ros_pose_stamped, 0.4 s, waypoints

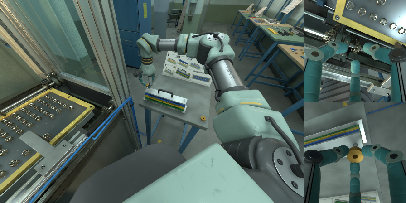R 577 -248 125, 0 0 -100, 99 -14 0, 24, tips 0 -21 145, 17 11 146, -17 9 146. L 349 471 225, 0 0 -100, 100 2 0, 32, tips 0 24 147, 21 -12 147, -20 -12 147. Base. Head -27 47. Camera 97 -35 532, 61 -31 -73, -45 -89 0
right_pose: {position: {x: 0.5768, y: -0.2483, z: 0.1252}, orientation: {x: 0.755, y: 0.656, z: -0.003, w: 0.000}}
right_gripper: {position: 0.0245}
right_thumb: {thumb_x: 0.0000, thumb_y: -0.0206, thumb_z: 0.1455}
right_index: {index_x: 0.0172, index_y: 0.0107, index_z: 0.1457}
right_middle: {middle_x: -0.0174, middle_y: 0.0094, middle_z: 0.1461}
left_pose: {position: {x: 0.3491, y: 0.4711, z: 0.2250}, orientation: {x: -0.700, y: -0.715, z: 0.003, w: 0.000}}
left_gripper: {position: 0.0318}
left_thumb: {thumb_x: 0.0000, thumb_y: 0.0243, thumb_z: 0.1468}
left_index: {index_x: 0.0208, index_y: -0.0118, index_z: 0.1470}
left_middle: {middle_x: -0.0205, middle_y: -0.0116, middle_z: 0.1468}
base: {forward: 0.0000, left: 0.0000, turn_left: 0.000}
head: {pan: -0.468, tilt: 0.821}

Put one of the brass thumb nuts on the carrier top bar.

right_pose: {position: {x: 0.5763, y: -0.2484, z: 0.1133}, orientation: {x: 0.755, y: 0.656, z: -0.003, w: 0.001}}
right_gripper: {position: 0.0096}
right_thumb: {thumb_x: 0.0000, thumb_y: -0.0145, thumb_z: 0.1434}
right_index: {index_x: 0.0083, index_y: 0.0060, index_z: 0.1419}
right_middle: {middle_x: -0.0074, middle_y: 0.0044, middle_z: 0.1411}
left_pose: {position: {x: 0.3490, y: 0.4711, z: 0.2250}, orientation: {x: -0.700, y: -0.715, z: 0.003, w: 0.000}}
left_gripper: {position: 0.0314}
left_index: {index_x: 0.0208, index_y: -0.0117, index_z: 0.1470}
left_middle: {middle_x: -0.0199, middle_y: -0.0111, middle_z: 0.1460}
base: {forward: -0.0001, left: 0.0001, turn_left: 0.001}
